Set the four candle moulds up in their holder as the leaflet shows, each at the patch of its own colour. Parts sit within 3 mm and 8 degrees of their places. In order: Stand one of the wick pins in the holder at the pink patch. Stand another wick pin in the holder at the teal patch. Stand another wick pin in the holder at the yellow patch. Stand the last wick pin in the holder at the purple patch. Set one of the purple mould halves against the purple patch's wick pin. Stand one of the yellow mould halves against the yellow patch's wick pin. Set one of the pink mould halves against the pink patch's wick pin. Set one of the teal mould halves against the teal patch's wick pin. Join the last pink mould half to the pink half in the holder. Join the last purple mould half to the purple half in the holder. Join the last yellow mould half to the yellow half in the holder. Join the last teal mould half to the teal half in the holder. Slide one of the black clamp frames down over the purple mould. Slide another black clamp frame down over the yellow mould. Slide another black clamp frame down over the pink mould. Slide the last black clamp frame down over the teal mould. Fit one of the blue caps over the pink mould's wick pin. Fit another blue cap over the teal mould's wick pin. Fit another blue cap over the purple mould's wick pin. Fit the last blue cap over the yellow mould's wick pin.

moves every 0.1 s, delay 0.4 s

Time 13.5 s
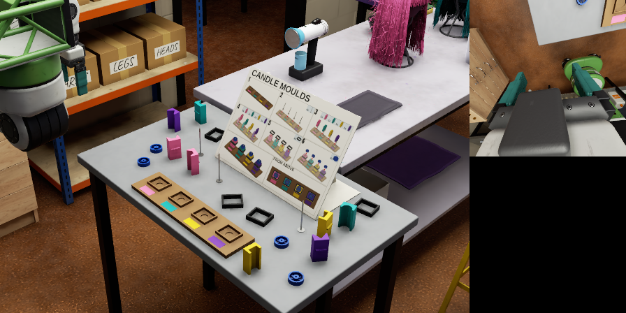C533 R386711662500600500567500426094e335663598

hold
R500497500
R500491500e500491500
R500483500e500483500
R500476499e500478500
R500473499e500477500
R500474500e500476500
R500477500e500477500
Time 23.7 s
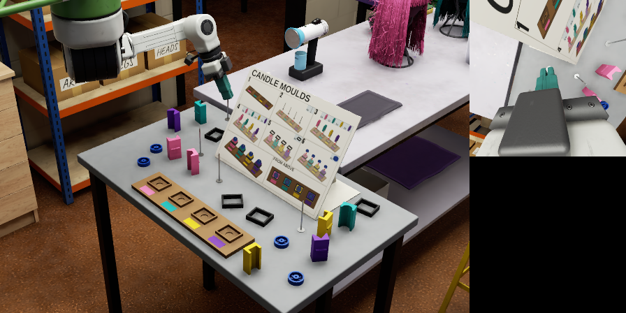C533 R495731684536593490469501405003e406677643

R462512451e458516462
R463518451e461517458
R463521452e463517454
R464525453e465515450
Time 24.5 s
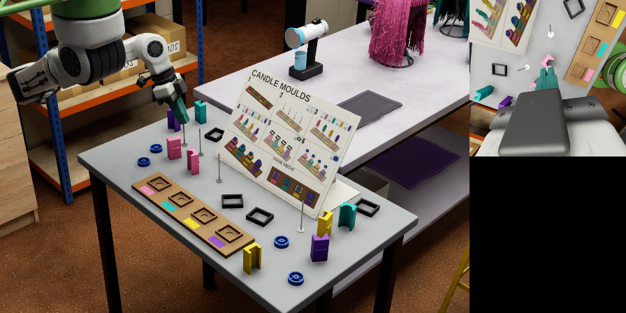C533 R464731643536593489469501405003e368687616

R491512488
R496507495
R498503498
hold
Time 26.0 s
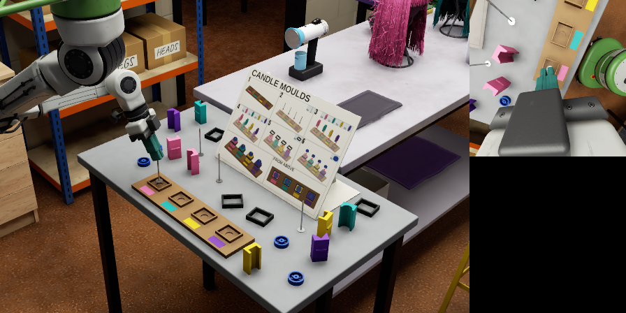C533 R448747624535593488469500405003e355691592

R500505500
R501504500
hold
hold
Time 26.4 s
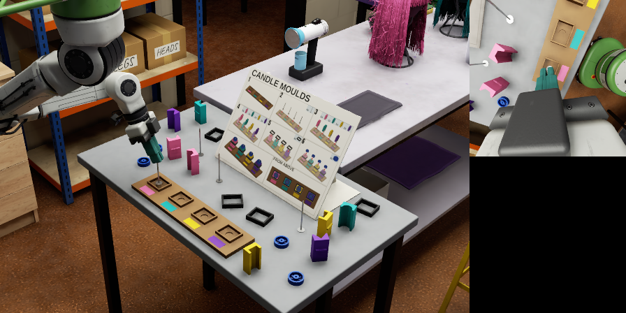C533 R448749624535593488469500405003e355692591

hold
R500500500500500500515
hold
hold
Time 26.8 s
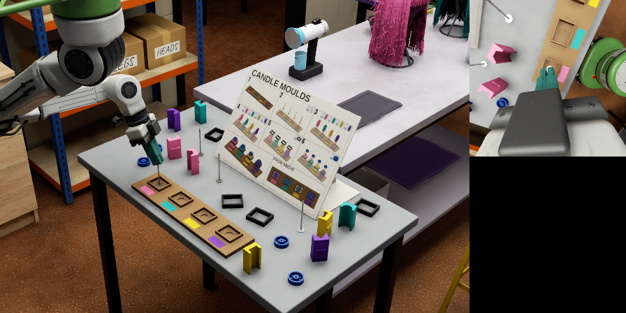C533 R448750624535593488469500405003e355692591

hold
hold
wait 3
R500493500
R500482501
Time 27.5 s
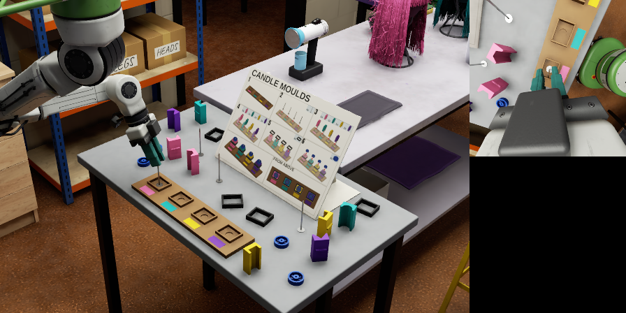C533 R448750624535593488469500405017e355692591

R503475504501503501512
R507476510501506503500
R513483521502511505500
R520491533504517507500
R526498542505522509500
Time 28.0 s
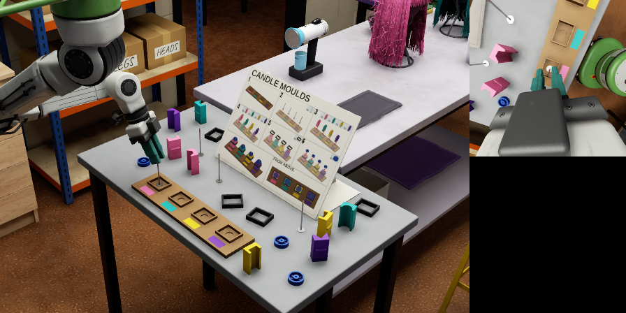C533 R448747624535593488469500405018e355691592

R530501547507525510500
R531502549508526510500
R531502550509526509500
R530502548510524507500
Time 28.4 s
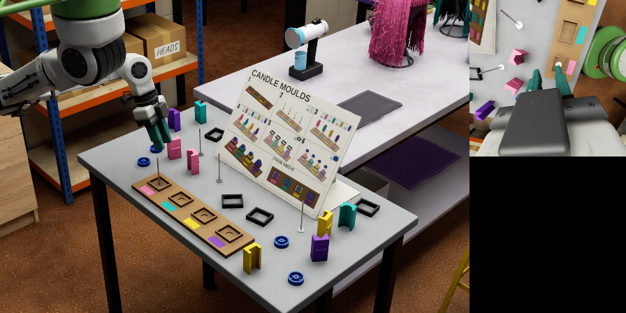C533 R453740633527595486454500411029e361686609

R526502542509520506500
R519501532508515504500
R511501521505510502500
R504501511503505501500
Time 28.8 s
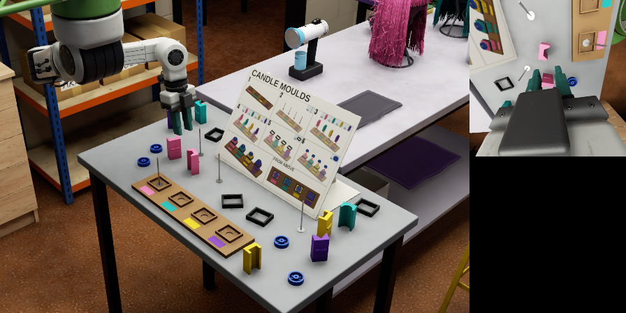C533 R466741653509599490425499434030e382677634

R502501505502502501500
R501500502501501500500
R500500501
hold
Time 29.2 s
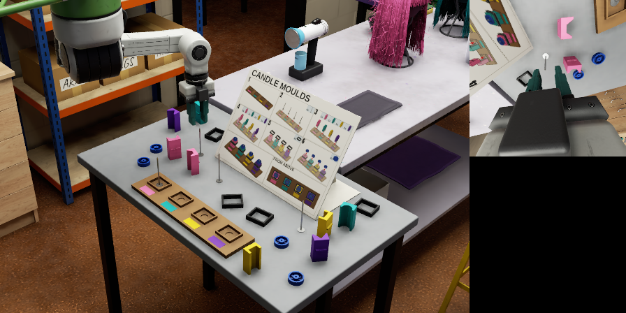C533 R475741666501600498412500453030e396672642

hold
hold
hold
R500508500
